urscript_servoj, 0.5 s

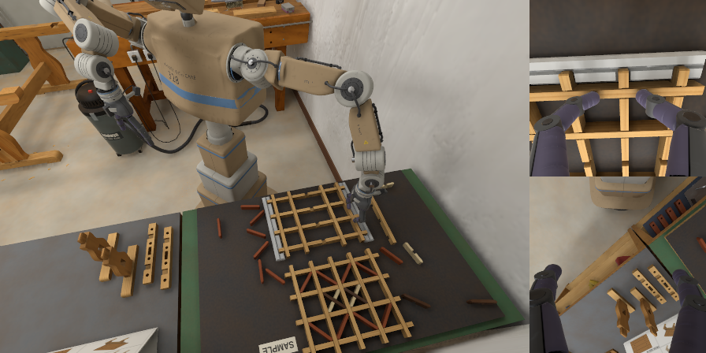R joints 131 -7 -111 89 -64 41 98, 345 -25 338, 0 0 -100, 0 100 0, 126, tips 0 -74 146, 0 74 147. L joints 46 100 -108 74 -30 22 -61, 66 708 57, 1 0 -100, 72 70 0, 41, tips 0 29 145, 0 -29 145. Torso joints 582. Base. Camera 609 697 881, -50 -36 -79, -54 84 -4
servoj([2.2872, -0.1227, -1.9288, 1.5498, -1.1253, 0.7114, 1.7067]) # right
rq_move(0) # right
set_thumb([0.000, -0.074, 0.146]) # right
set_index([0.000, 0.074, 0.147]) # right
servoj([0.8033, 1.7495, -1.8873, 1.2839, -0.5158, 0.3824, -1.0673]) # left
rq_move(171) # left
set_thumb([0.000, 0.029, 0.145]) # left
set_index([0.000, -0.029, 0.145]) # left
set_torso([0.582])
set_base([0.000, 0.000, 0.0000])

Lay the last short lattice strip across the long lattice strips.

servoj([2.2880, -0.1130, -1.9273, 1.5600, -1.1249, 0.7084, 1.7069]) # right
servoj([0.7989, 1.8210, -1.7881, 1.3552, -0.6193, 0.3555, -1.1001]) # left
set_thumb([0.000, 0.030, 0.146]) # left
set_index([0.000, -0.029, 0.146]) # left
